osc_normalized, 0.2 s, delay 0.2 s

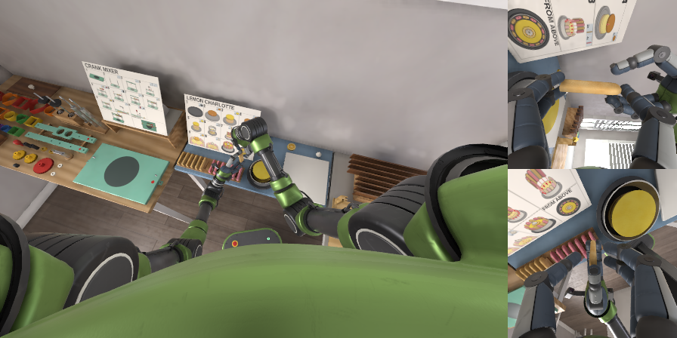R 528 -13 208, 0 0 -100, -73 -68 0, 32, tips 0 -25 145, 12 24 146, -12 24 146. L 514 1 168, 66 -75 1, 0 1 100, 79, tips 0 49 145, 12 -47 146, -12 -47 146. Base. Camera 94 -8 933, 41 -6 -91, -14 -99 0

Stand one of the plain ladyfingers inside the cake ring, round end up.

[0.000, 0.000, 0.000, 0.000, 0.000, 0.000, 0.50, 0.000, 0.000, 0.000, 0.000, 0.000, 0.000, 0.000, 0.000, 0.000, 0.000, 0.000, 0.000, 0.000, 0.000, 0.000, -0.01, 0.000, 0.000, 0.000, 0.000, 0.000, 0.000, 0.000, 0.000, 0.000, 0.000, 0.000, 0.000]
